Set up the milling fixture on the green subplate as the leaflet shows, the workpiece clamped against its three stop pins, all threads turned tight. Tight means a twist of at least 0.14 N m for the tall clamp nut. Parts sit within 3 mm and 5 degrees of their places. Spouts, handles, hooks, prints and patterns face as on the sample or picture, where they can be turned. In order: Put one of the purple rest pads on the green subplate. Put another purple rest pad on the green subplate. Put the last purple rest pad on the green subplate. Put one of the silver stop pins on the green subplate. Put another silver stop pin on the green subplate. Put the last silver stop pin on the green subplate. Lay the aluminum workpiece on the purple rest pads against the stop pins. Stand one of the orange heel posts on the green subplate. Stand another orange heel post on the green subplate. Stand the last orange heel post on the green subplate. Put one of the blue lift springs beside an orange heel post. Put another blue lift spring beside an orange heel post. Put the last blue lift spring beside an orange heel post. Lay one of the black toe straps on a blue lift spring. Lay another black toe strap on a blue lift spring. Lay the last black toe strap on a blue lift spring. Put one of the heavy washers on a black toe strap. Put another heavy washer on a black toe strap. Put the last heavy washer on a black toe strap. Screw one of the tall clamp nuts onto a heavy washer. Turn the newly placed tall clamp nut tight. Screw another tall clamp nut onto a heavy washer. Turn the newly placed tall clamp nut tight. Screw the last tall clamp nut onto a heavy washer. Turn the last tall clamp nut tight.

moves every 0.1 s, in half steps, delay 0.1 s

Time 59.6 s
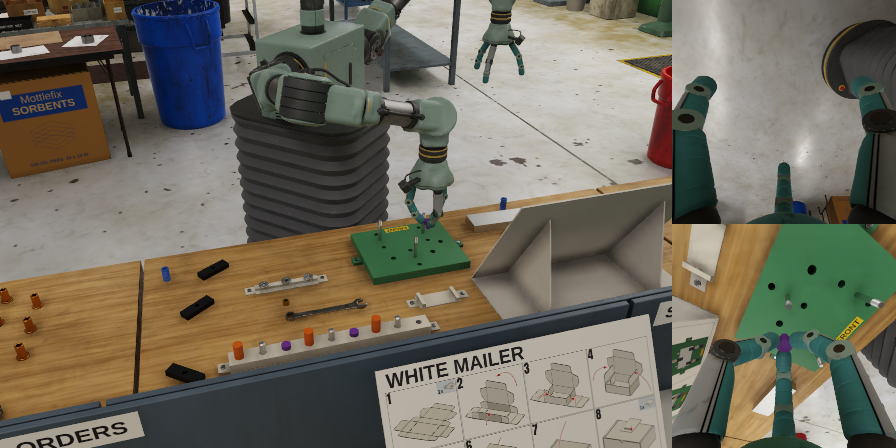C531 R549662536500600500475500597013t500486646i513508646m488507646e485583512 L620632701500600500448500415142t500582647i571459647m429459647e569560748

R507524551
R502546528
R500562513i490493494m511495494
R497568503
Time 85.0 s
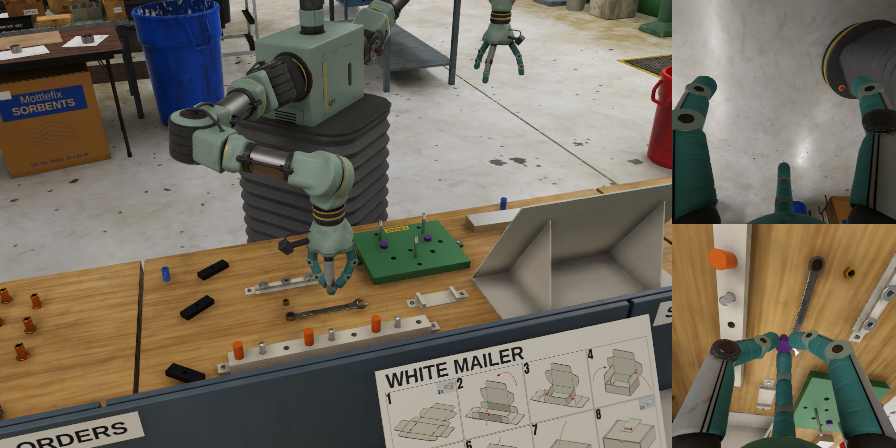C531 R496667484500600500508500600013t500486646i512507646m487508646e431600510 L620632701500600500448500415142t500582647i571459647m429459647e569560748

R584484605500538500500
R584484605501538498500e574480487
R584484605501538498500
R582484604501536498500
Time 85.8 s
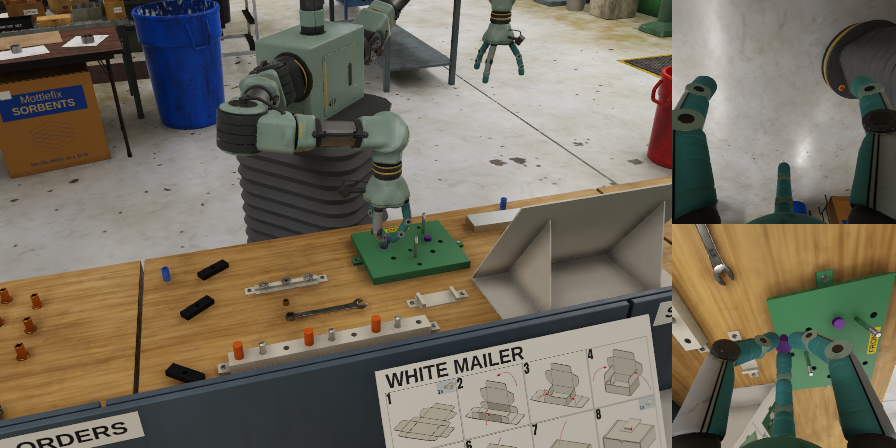C531 R525663519500600499548501588013t500486646i512507646m487508646e456594506 L620632701500600500448500415142t500582647i571459647m429459647e569560748

R560492575501528498500e583494508
R548502561501522498500e573496510
R530520542501514498500e552506507
R519538527e534522503
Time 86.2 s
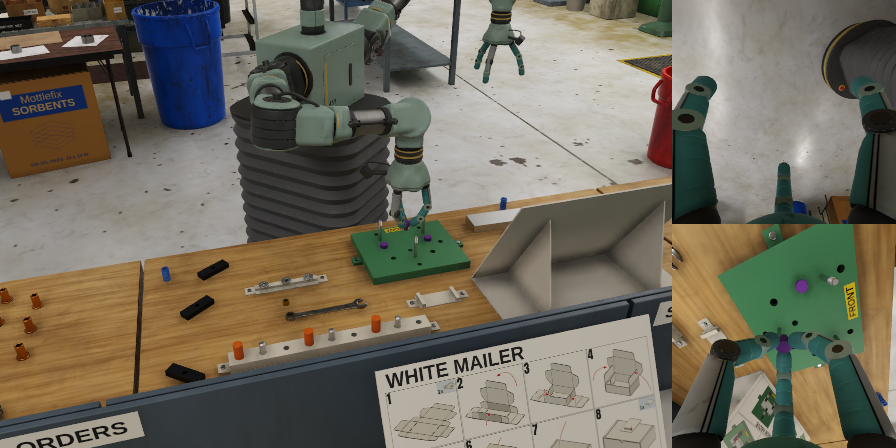C531 R536662532500600499562500578013t500486646i512507646m487508646e471593507 L620632701500600500448500415142t500582647i571459647m429459647e569560748

R508558512
R502566504
R497562500
R496550499
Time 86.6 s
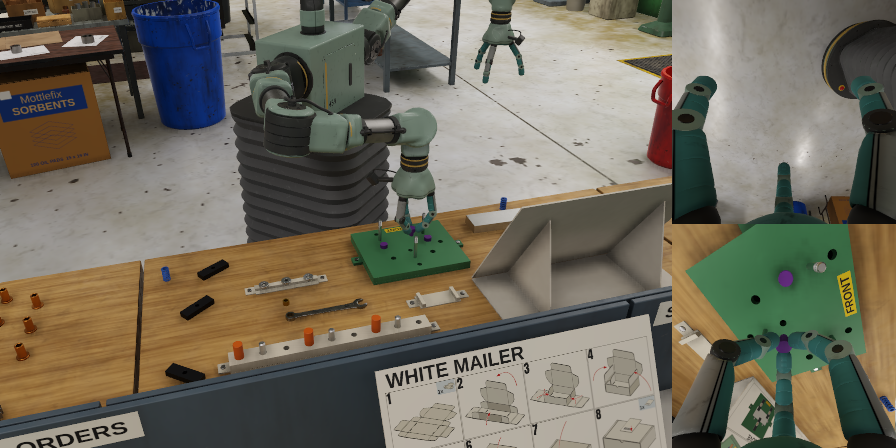C531 R539670536500600500565500576013t500486646i512507646m487508646e476598508 L620632701500600500448500415142t500582647i571459647m429459647e568560748

R496530499
hold
hold
hold
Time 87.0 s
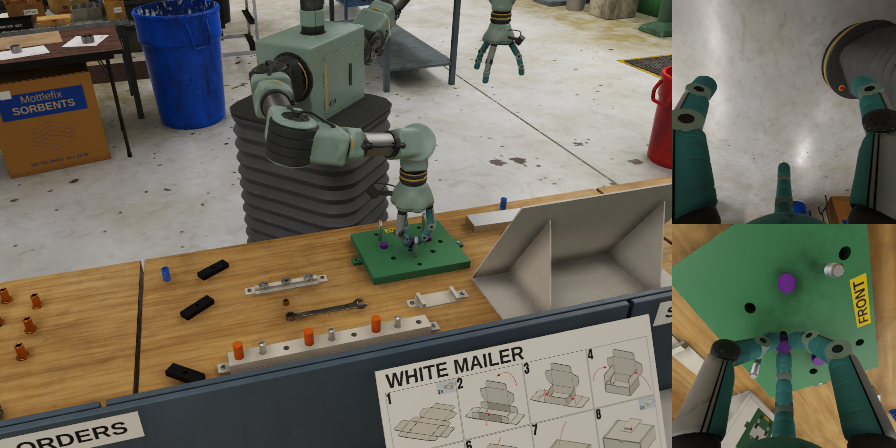C531 R539677536500600500565500576013t500486646i512507646m487508646e476602507 L620632701500600500448500415142t500582647i571459647m429459647e568560748

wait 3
R497498497
Ri489495494m511492494
hold
hold
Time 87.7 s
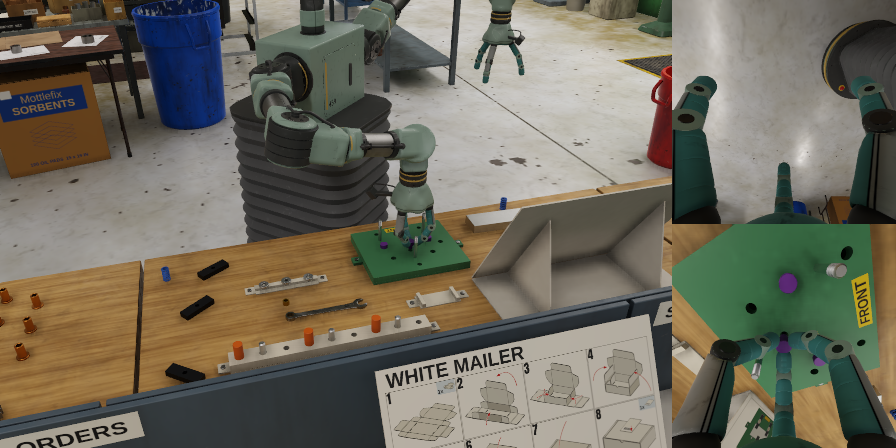C531 R539677535501600500565500576013t500486646i512507646m487507646e476602507 L620632701500600500448500415142t500582647i571459647m429459647e568560748

R499502502
R499508502
R499512502
R497514500
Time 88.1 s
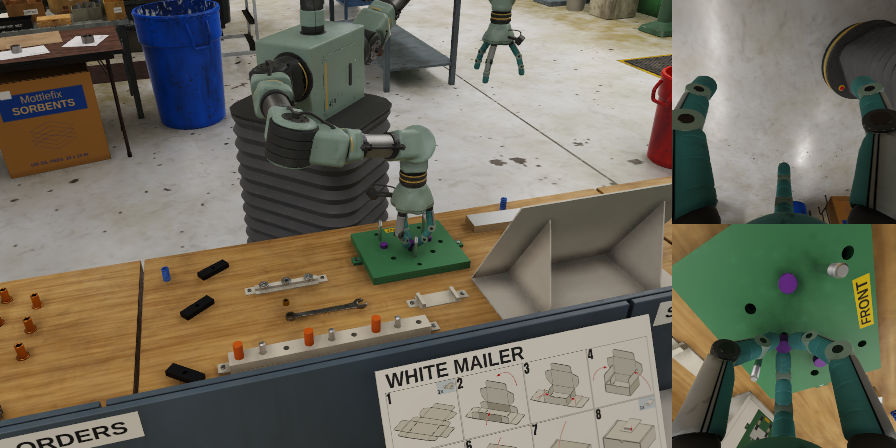C531 R539678536501600500565500576013t500486646i512507646m486507646e476602507 L620632701500600500448500415142t500582647i571459647m429459647e568560748

R497516500
R497516500
R499512502
Ri490494495m512494494
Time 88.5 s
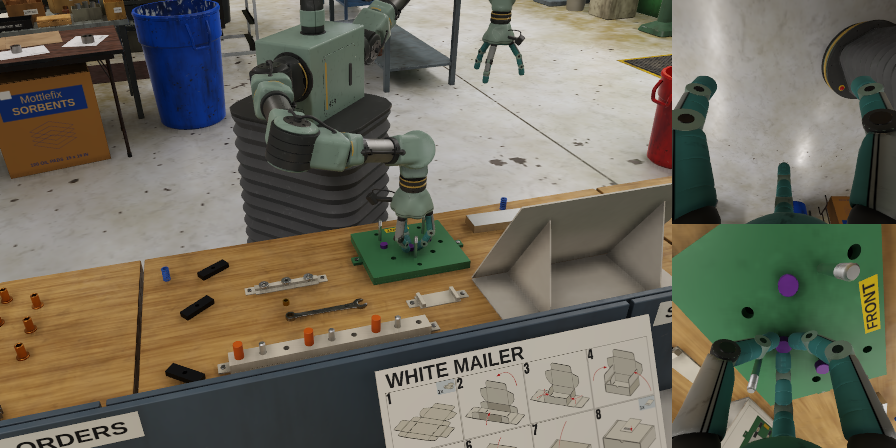C531 R539681536501600500565500576013t500486646i512507646m486507646e476604507 L620632701500600500448500415142t500582647i571459647m429459647e568560748

hold
hold
R497498500t500504498i495497497m506496497
Rt500499500i499500500m500499500
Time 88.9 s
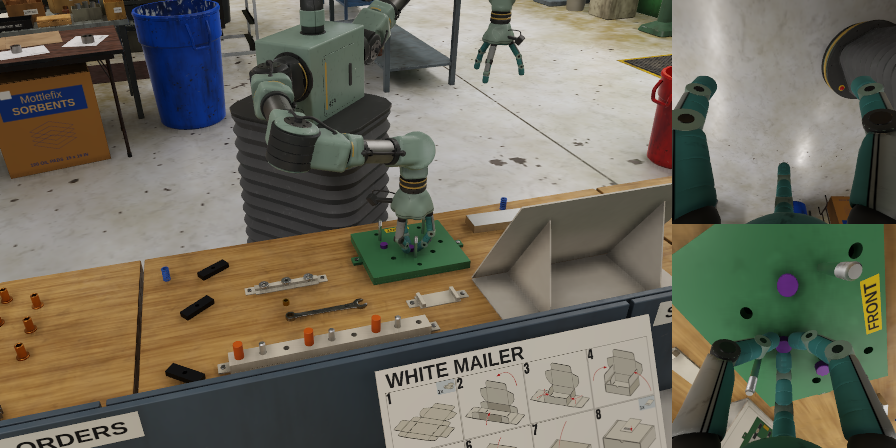C531 R539682536501600500565500576013t500486646i512507646m487507646e477604507 L620632701500600500448500415142t500582647i571459647m429459647e568560748

R497496500t500498500i501501500m498500500
Rt500497500i502502500m497501500
Rt500497500i503502500m497502500
R497496500t500497500i503502500m497502500
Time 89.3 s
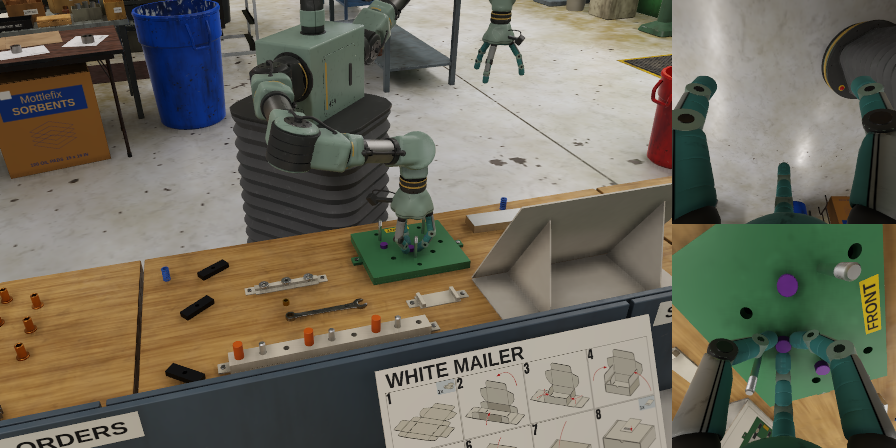C531 R539681536501600500565500576018t500483646i514509646m484508646e477604507 L620632701500600500448500415142t500582647i571459647m429459647e568560748

R497484500t500497500i503502500
R497466500i503501500
R497442500m500501500
R498424499m500501500
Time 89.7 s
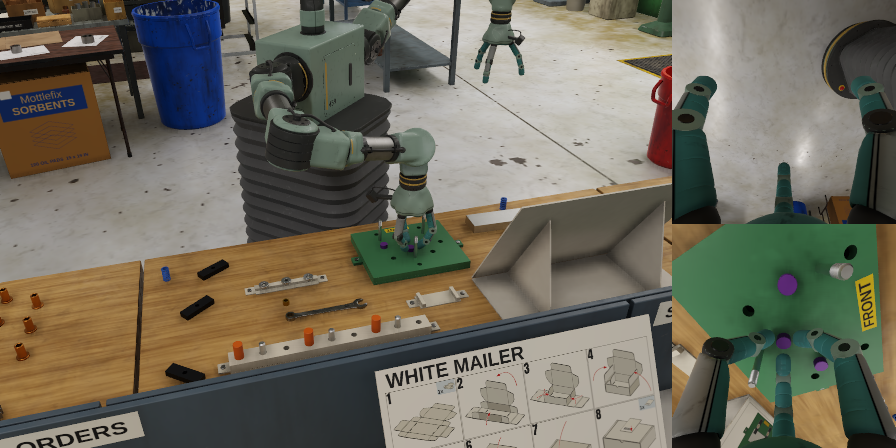C531 R539680536501600500565500576024t500480646i517510646m482509647e476603507 L620632701500600500448500415142t500582647i571459647m429459647e568560748

R497420495
R496428486
R492450472500502500500
R488470453e482476500
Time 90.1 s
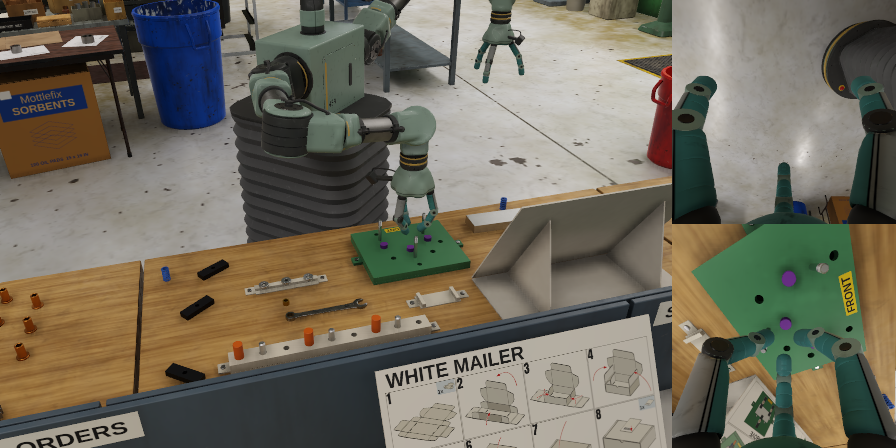C531 R539666534501600500564500576025t500479646i518510646m482510647e474597507 L620632701500600500448500415142t500582647i571459647m429459647e568560748

R482488429500504500500e469486497
R478498408500504500500e464496496
R476504390500504500500
R473506377500504500500
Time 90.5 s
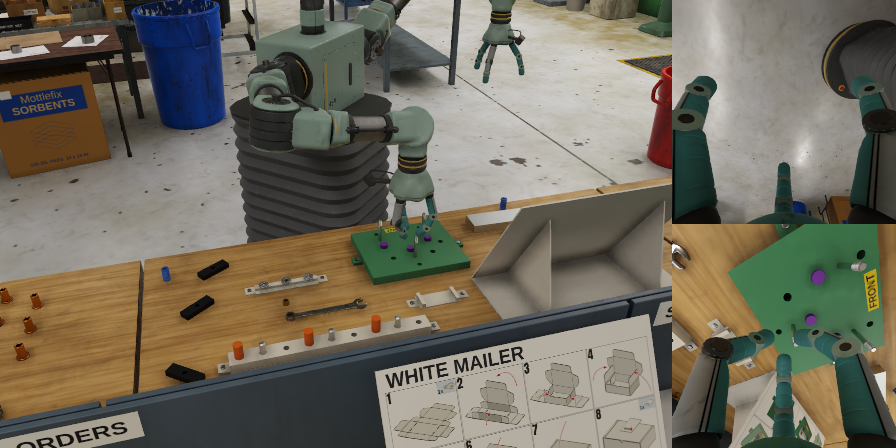C531 R537664522501600500566500575025t500479646i518510646m482510647e469594507 L620632701500600500448500415142t500582647i571459647m429459647e569560748

R472506369500506500500
R471504368
R469504366499506502500
R471504368499506502500
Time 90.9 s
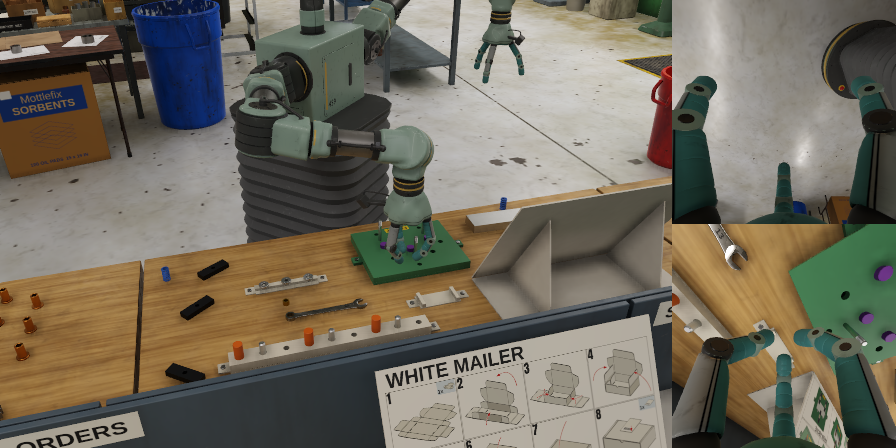C531 R532665501500600501568499573025t500479646i518510646m482510647e463596506 L620632701500600500448500415142t500582647i571459647m429459647e569560748

R473506372
R475504381498504499500
R478504402498504499500
R481502423
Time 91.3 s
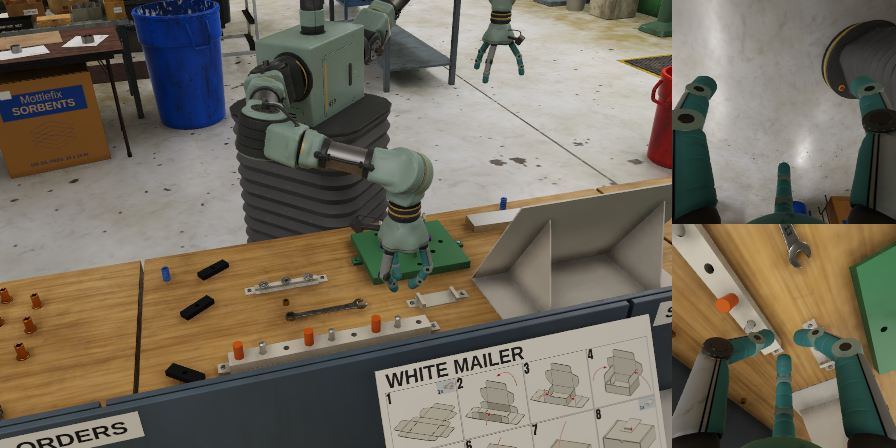C531 R528667479500600501570499571025t500479646i518510646m482510647e463597506 L620632701500600500448500415142t500582647i571459647m429459647e569560748

R487508447
R491514464
R496524480
R498526490
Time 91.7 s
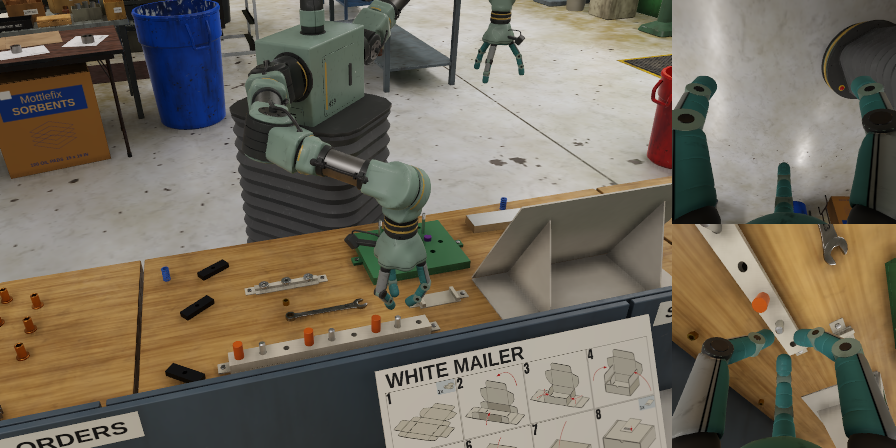C531 R526669470500600501571500570025t500479646i518510646m482510647e466598506 L620632701500600500448500415142t500582647i571459647m429459647e568560748

R497520497
hold
hold
hold
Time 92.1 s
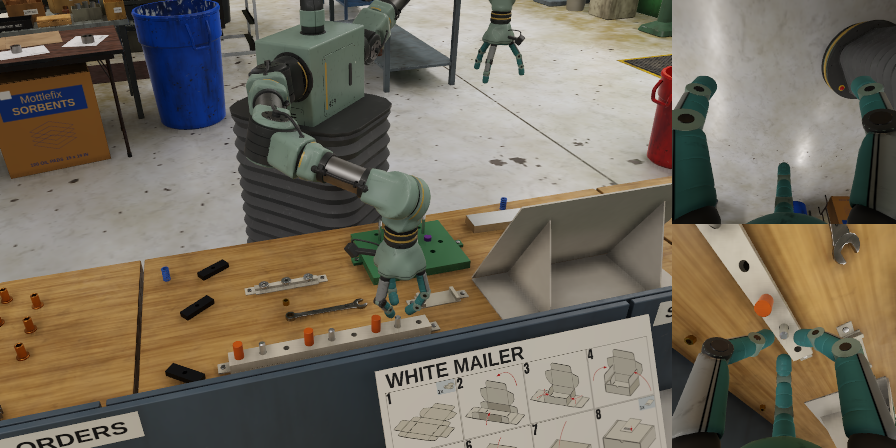C531 R526672469500600500571500570025t500479646i518510646m482510647e467601506 L620632701500600500448500415142t500582647i571459647m429459647e568560748

hold
hold
hold
R500498503
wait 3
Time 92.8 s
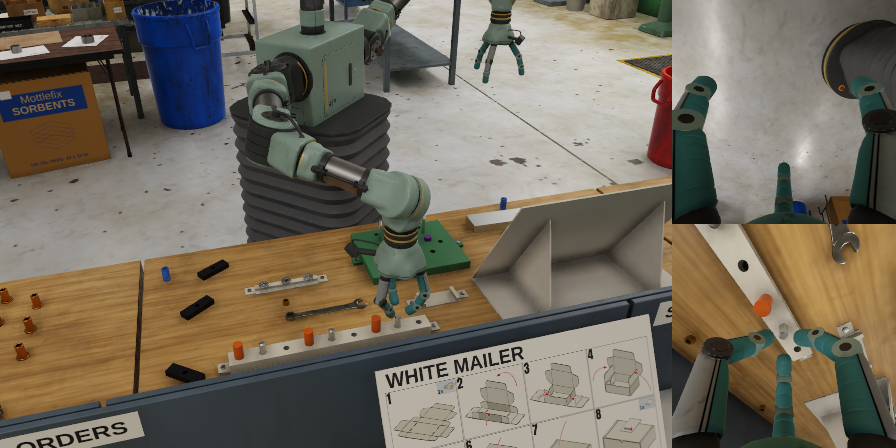C531 R526672469500600500571500570025t500479646i518510646m482510647e467601506 L620632701500600500448500415142t500582647i571459647m429459647e568560748

hold
R497506500
R497516500
R497522500
R497520500
R497516500
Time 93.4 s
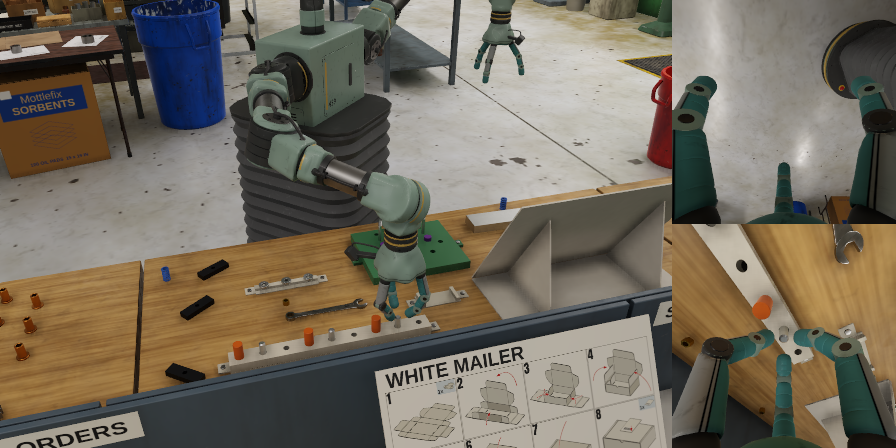C531 R526674469500600500571500570025t500479646i518510646m482510647e467602506 L620632701500600500448500415142t500582647i571459647m429459647e568560748

R497514503
R499514502
R497514503
R499510502
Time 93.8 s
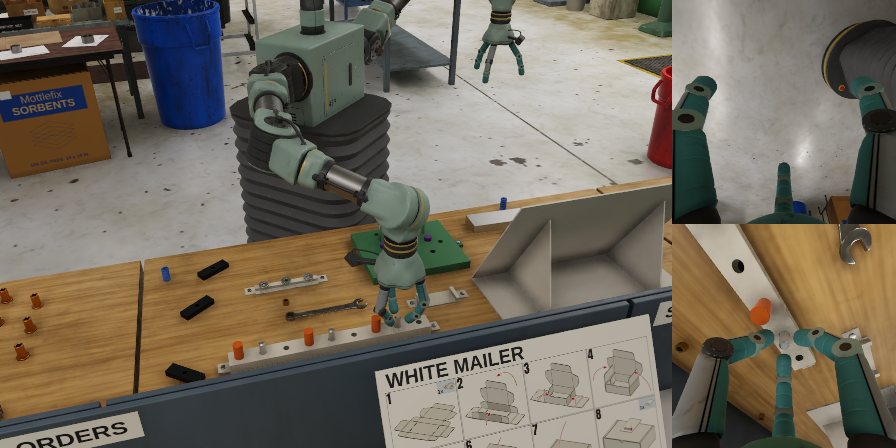C531 R526678469500600500571500570025t500479646i518510646m482510647e468603506 L620632701500600500448500415142t500582647i571459647m429459647e568560748

hold
hold
hold
Rt500504500i497498500m504498500
Ri496498500
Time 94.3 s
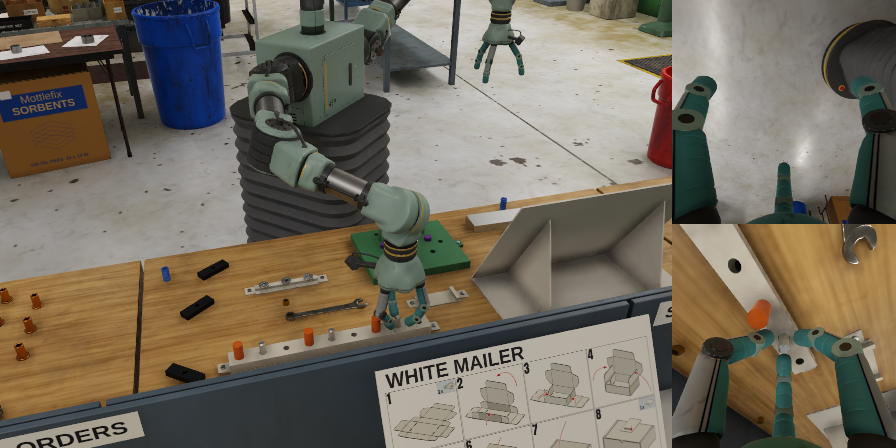C531 R526679469500600500571500570025t500479646i518510646m482510647e468604506 L620632701500600500448500415142t500582647i571459647m429459647e568560748

Rt500505500i496498500m504498500
Rt500505500i496497500m504497500
Rt500505500i496497500m504497500
Rt500505500i496497500m504497500
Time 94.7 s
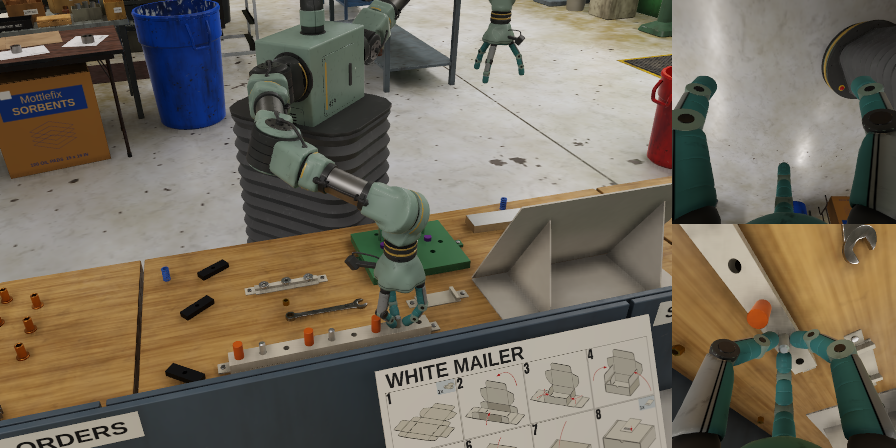C531 R526679469500600500571500570014t500486646i513508647m487508647e468604506 L620632701500600500448500415142t500582647i571459647m429459647e568560748

Rt500505500i495498500m505497500
Rt500501500i499500500m501500500
Rt500507496i490495494m510495494
Rt500513492i482489487m519490487
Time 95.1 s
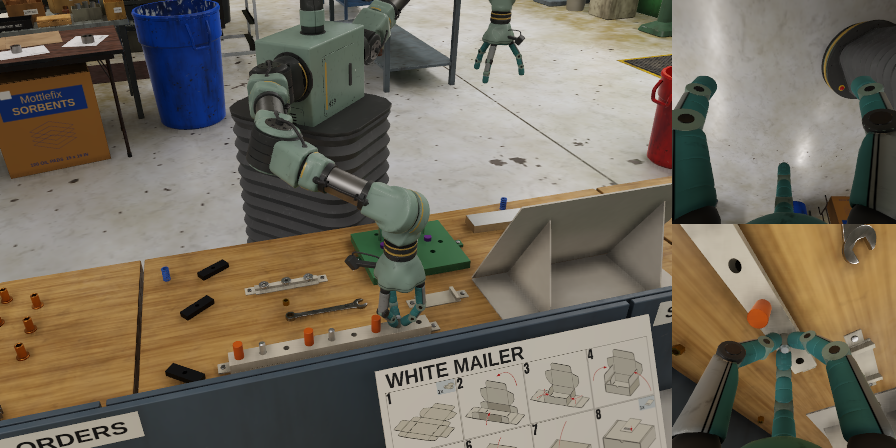C531 R526679469500600500571500570009t500488647i511507647m489506648e468604506 L620632701500600500448500415142t500582647i571459647m429459647e568560748

Rt500518489i476486482m524486482
Ri477487483m523487483
hold
Ri478487484
hold
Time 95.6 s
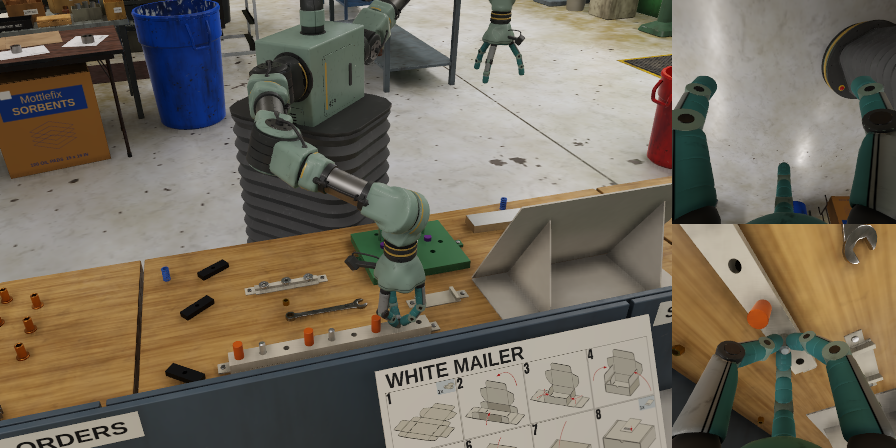C531 R526679469500600500571500570006t500490646i510505646m490505646e468604506 L620632701500600500448500415142t500582647i571459647m429459647e568560748

hold
R497482500
R497466500
R497450503
R499444507
R504446514
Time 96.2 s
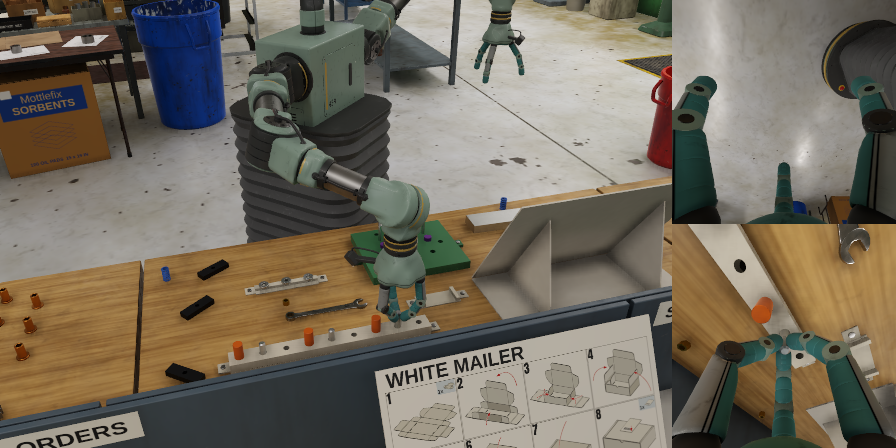C531 R526675469500600500571500570006t500490646i510505646m490505646e467602506 L620632701500600500448500415142t500582647i571459647m429459647e568560748

R507454522
R513468537e500476503
R520478551
R529484574
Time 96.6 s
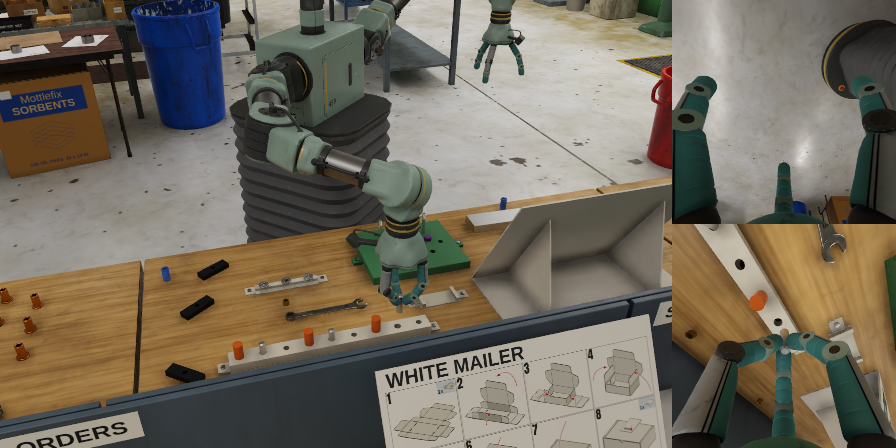C531 R527668472500600500571500570006t500490646i510505646m490505646e466598506 L620632701500600500448500415142t500582647i571459647m429459647e568560748

R537484595
R546482613
R548482622
R551482625
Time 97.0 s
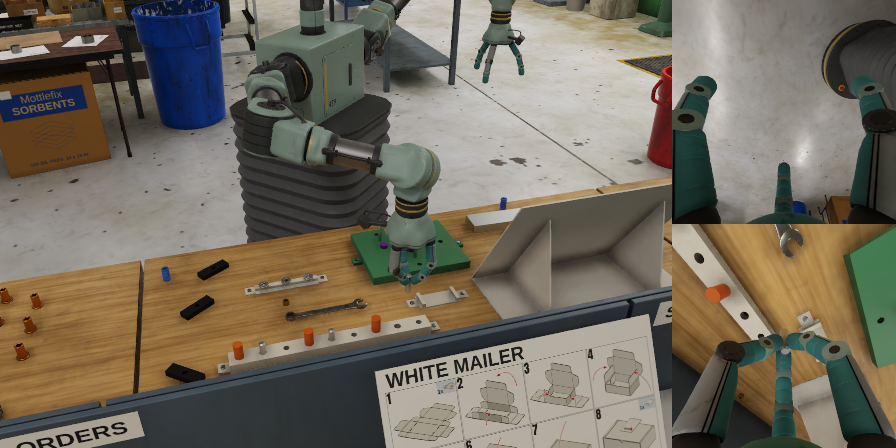C531 R533665486500600500571500570006t500490646i510505646m490505646e466596506 L620632701500600500448500415142t500582647i571459647m429459647e568560748

R551482628
R551480628
R551482628
R551482628
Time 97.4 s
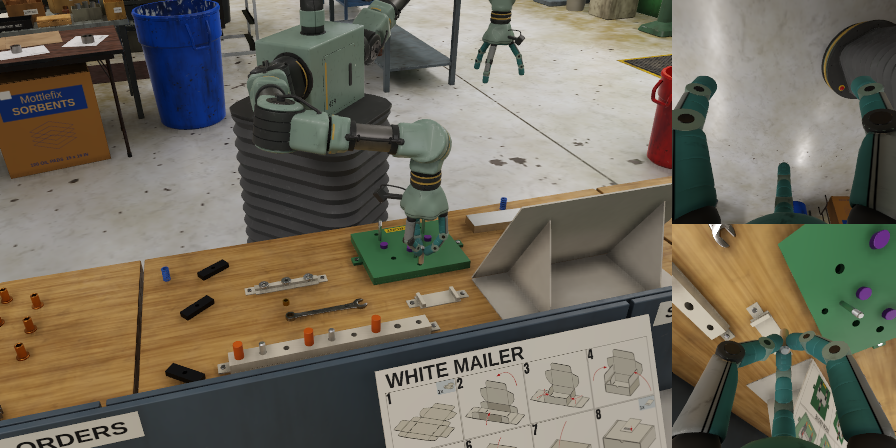C531 R542663507500600500571500570006t500490646i510505646m490505646e472594507 L620632701500600500448500415142t500582647i571459647m429459647e568560748

R551482625
R549482621e580488523
R546482613e576486525
R537488595
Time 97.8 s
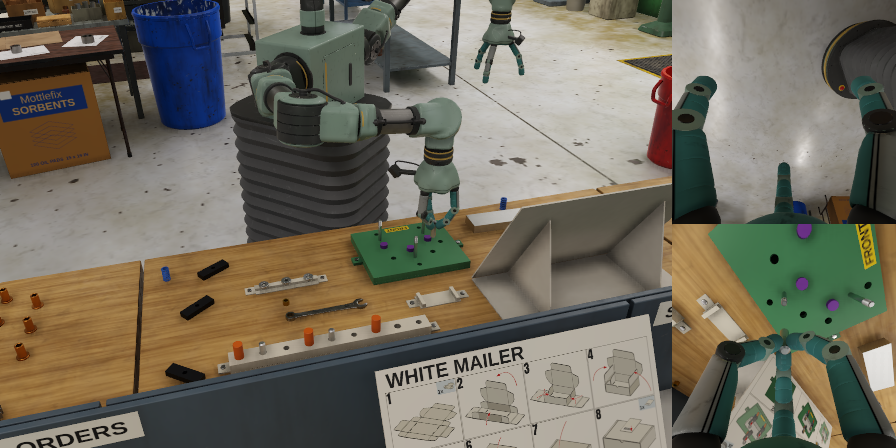C531 R551660528500600500571500570006t500490646i510505646m490505646e483593510 L620632701500600500448500415142t500582647i571459647m429459647e568560748

R527498576
R518518552
R511538533
R504558514
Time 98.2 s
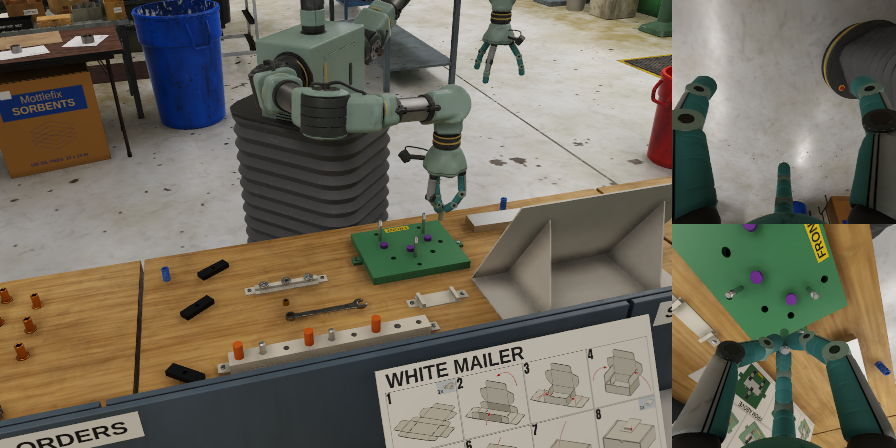C531 R557660542500600500571500570006t500490646i510505646m490505646e493592513 L620632701500600500448500415142t500582647i571459647m429459647e568560748

R499568504
R497564500
R497552500
R497532500
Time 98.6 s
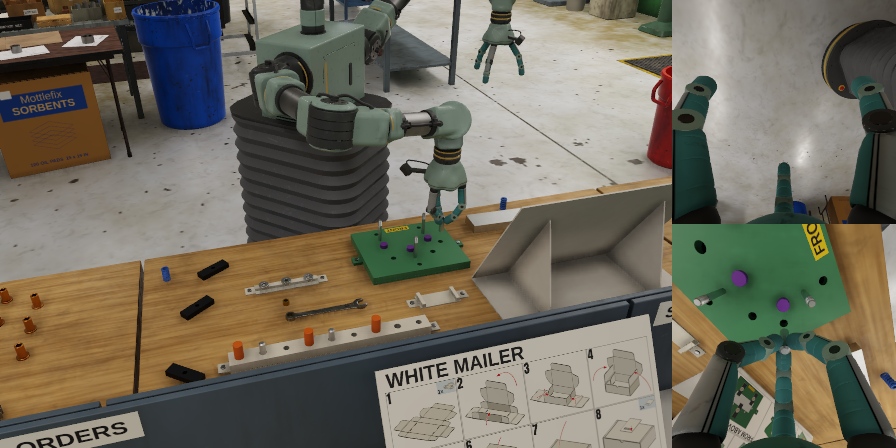C531 R558670544500600500571500570006t500490646i510505646m490505646e495598514 L620632701500600500448500415142t500582647i571459647m429459647e568560748

hold
hold
hold
hold
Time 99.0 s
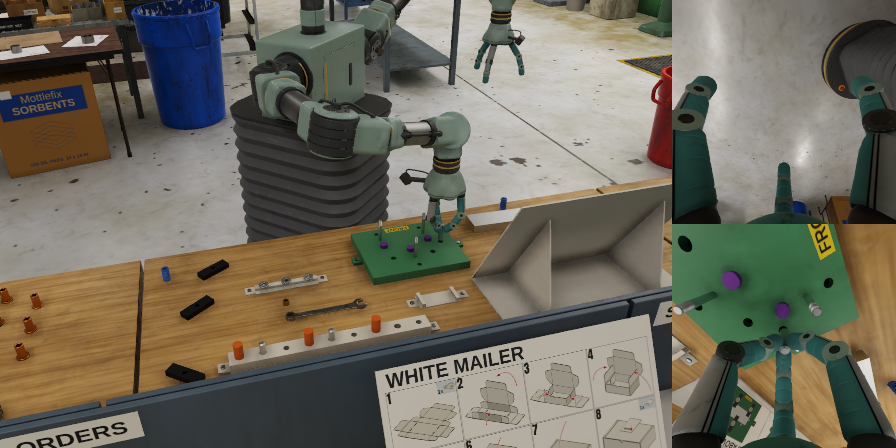C531 R558674545500600500571500570006t500490646i510505646m490505646e496601514 L620632701500600500448500415142t500582647i571459647m429459647e568560748

hold
R497498497
R495498496
hold
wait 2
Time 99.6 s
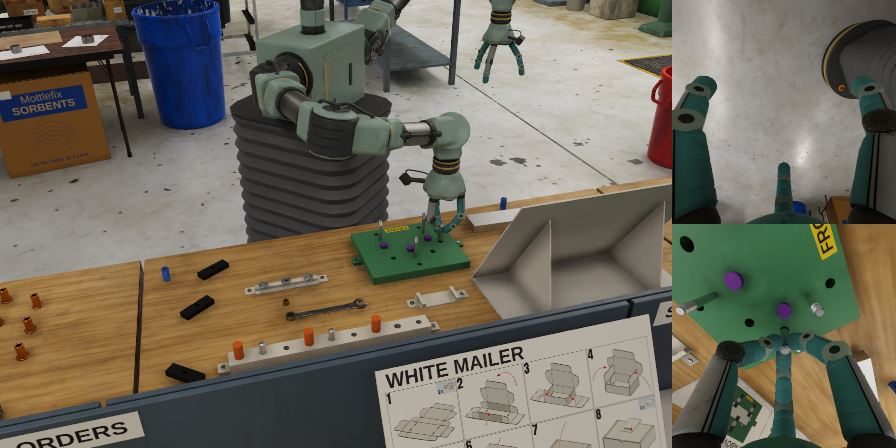C531 R558675544500600500571500570006t500490646i510505646m490505646e495601514 L620632701500600500448500415142t500582647i571459647m429459647e568560748

hold
R497502500
R499506502
R499512502
R498514499
R497518497
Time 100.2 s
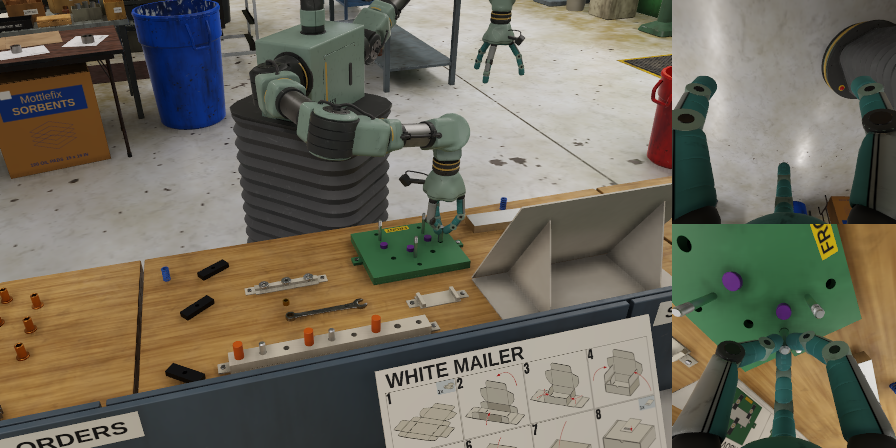C531 R558676544500600500571500570006t500490646i510505646m490505646e496602514 L620632701500600500448500415142t500582647i571459647m429459647e568560748

R496520499
R496522499
R496522499
R496520499
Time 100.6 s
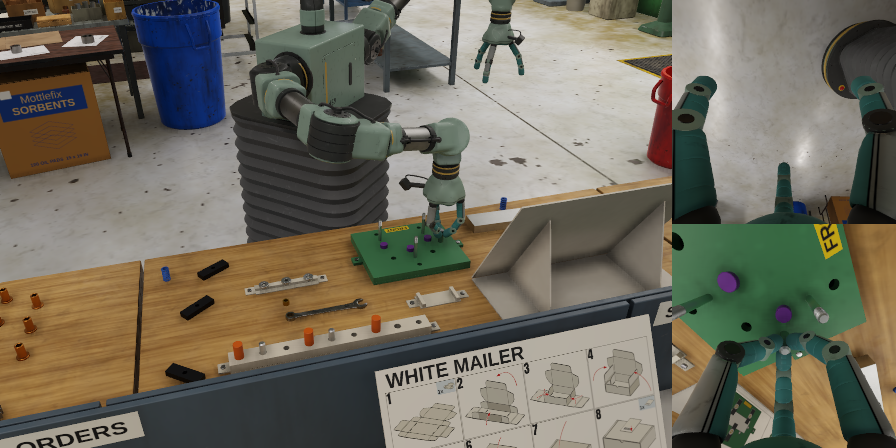C531 R558678544500600500571500570005t500490645i510505646m490505646e496603514 L620632701500600500448500415142t500582647i571459647m429459647e569560748

R496514499499500502500
Ri478488484m523489484
hold
hold
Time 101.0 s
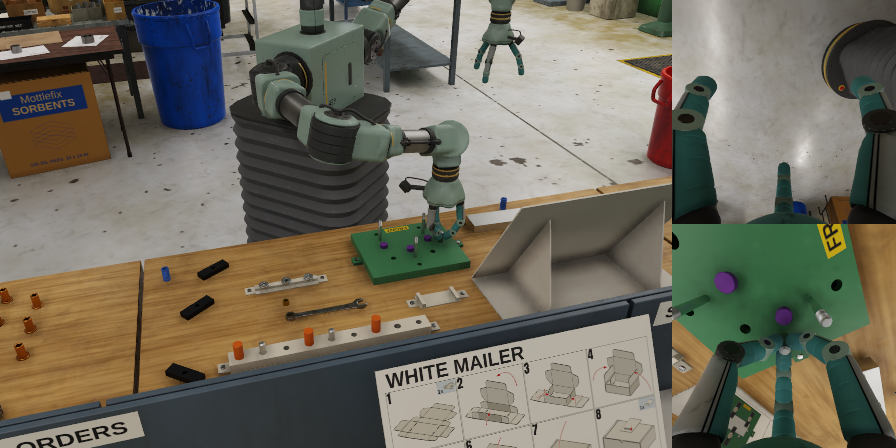C531 R558679544500600500571500570005t500490645i510505646m490505646e496604514 L620632701500600500448500415142t500582647i571459647m429459647e569560748

R496504499t500508495i488494493m512494493
R496498499t500499500i499500500m500499500
Rt500498500i501500500m499500500
Rt500497500i502501500m498501500
Rt500497500i503501500m497502500
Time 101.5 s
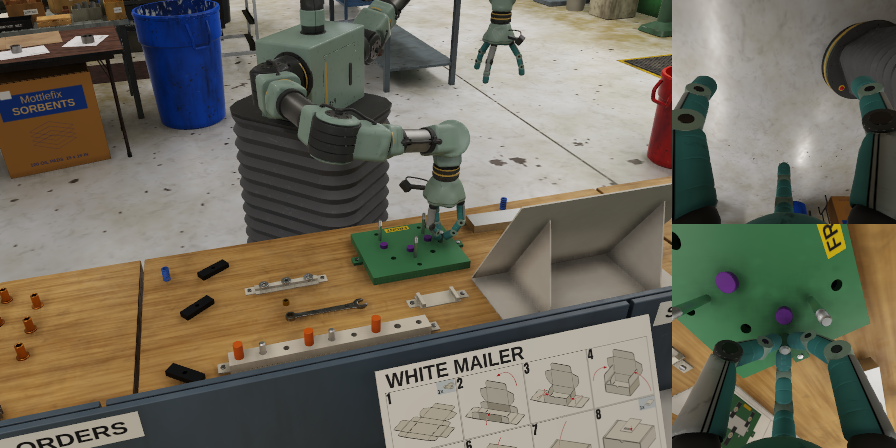C531 R558679544500600500571500570009t500488646i512506646m489506646e496604514 L620632701500600500448500415142t500582647i571459647m429459647e569560748

R496496502t500493500i506504500m494504500
R496482502t500493501i506504500m494504500
R497466500
R498444499t500497501i502501501
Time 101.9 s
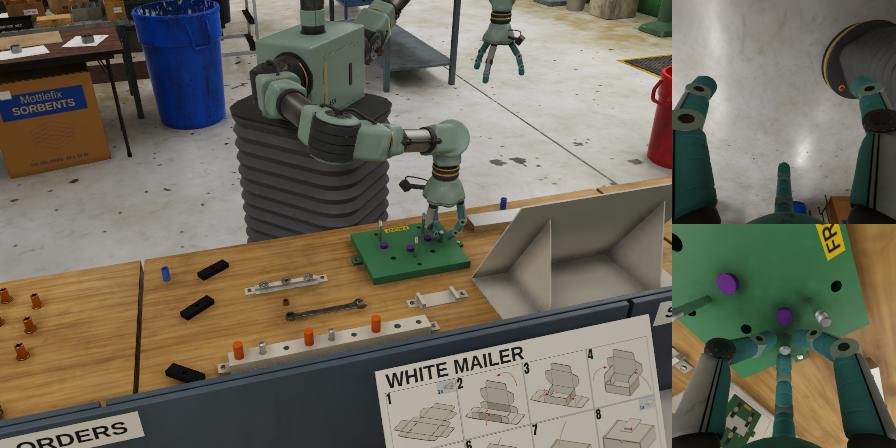C531 R558678544500600500571500570022t500481646i517510646m483509646e496604514 L620632701500600500448500415142t500582647i571459647m429459647e568560748

R497430497
R491428492
R483438483
R472460468
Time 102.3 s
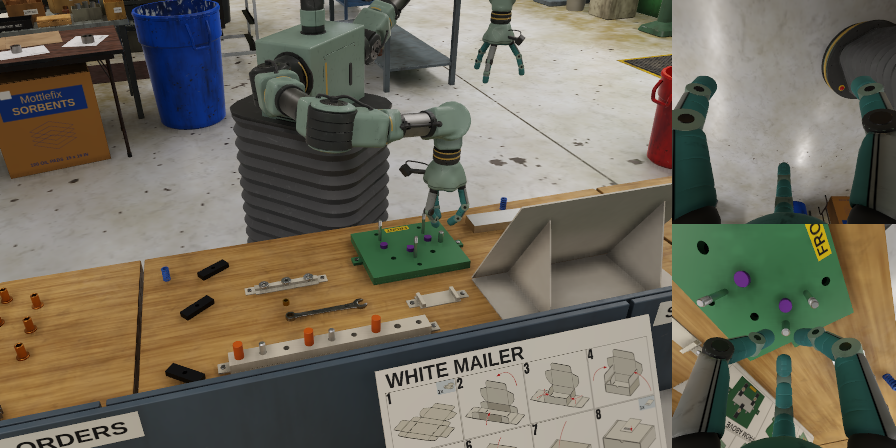C531 R557668543500600499571500570026t500479647i518510647m482510646e495598514 L620632701500600500448500415142t500582647i571459647m429459647e568560748

R462478455
R448492435
R435498419e423494476
R424502404
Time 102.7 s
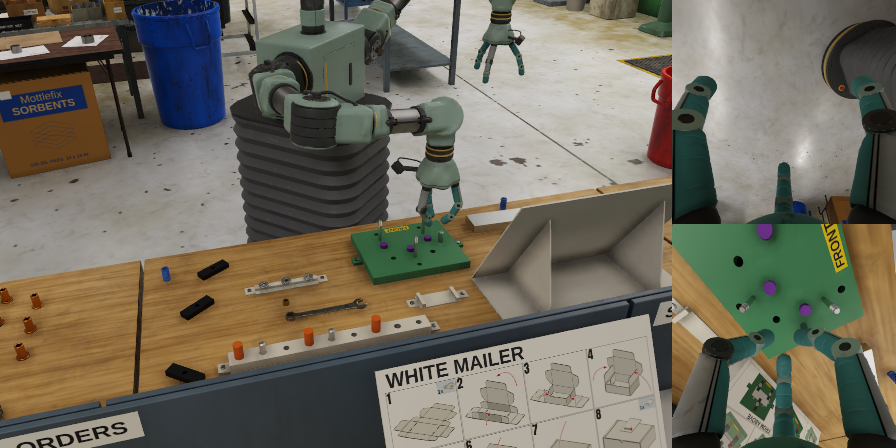C531 R553664537500600499571500570026t500479647i518510647m482510646e487595511 L620632701500600500448500415142t500582647i571459647m429459647e568560748

R418502396
R415502393
R413502392
R415502393
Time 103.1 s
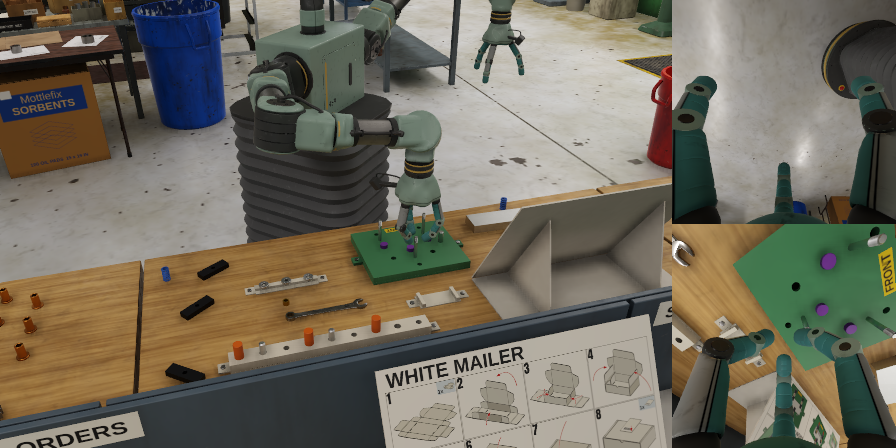C531 R538665518500600500571500570026t500479647i518510647m482510646e471595507 L620632701500600500448500415142t500582647i571459647m429459647e568560748

R415502393
R415504393
R415502393500502500500
R415502393
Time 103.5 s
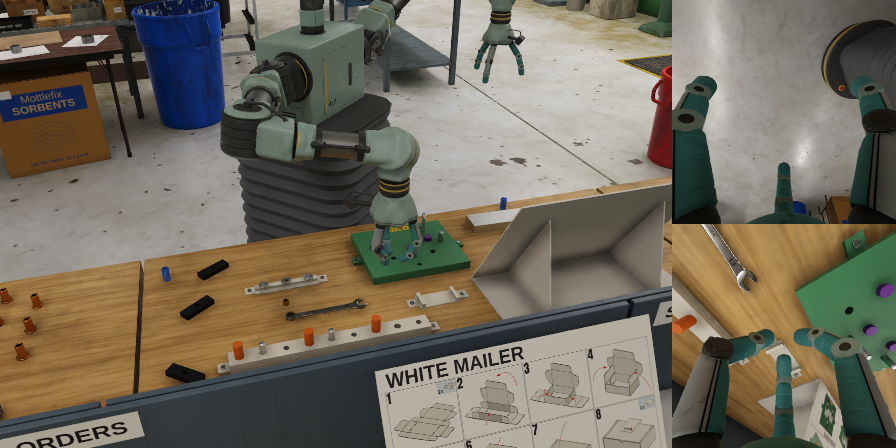C531 R524665500500600500571500570026t500479647i518510647m482510646e456596506 L620632701500600500448500415142t500582647i571459647m429459647e569560748

R415502393
R415502393e459502505
R416502395
R419502397
